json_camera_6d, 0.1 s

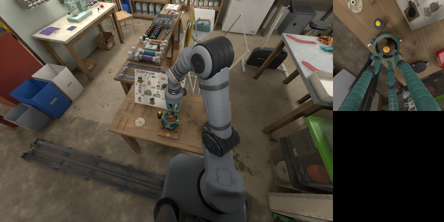R 41 2 796, 1 55 83, 16 -82 54, 36. Base. Head 15 57. Camera 911, 0 -54 -84
{"arm": {"position": [0.041, 0.002, 0.796], "rotation": [-0.988, -0.125, 0.095, 0.157, -0.824, 0.545], "gripper": 0.036}, "base": [0.000, 0.000, 0.000], "head": [0.254, 1.000]}

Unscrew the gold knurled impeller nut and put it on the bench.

{"arm": {"position": [0.031, 0.007, 0.804], "rotation": [-0.972, -0.195, 0.135, 0.237, -0.814, 0.530], "gripper": 0.036}, "base": [0.000, 0.000, 0.000], "head": [0.254, 0.999]}
